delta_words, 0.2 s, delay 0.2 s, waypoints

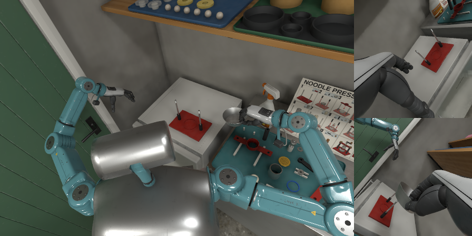R 173 671 515, -36 87 33, -63 -49 61, 0, tips 14 42 124, 18 54 125, 7 53 125. L -396 714 732, 0 100 0, -84 0 -54, 96, tips 15 12 123, 21 -106 124, 4 -106 125. Base. Camera 986, -12 76 64, 99 15 0

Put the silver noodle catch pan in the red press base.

R left 25 up 1 away 50 cw 5t506535480i501481491m498481488 L right 0 tipaway 0 B500500500
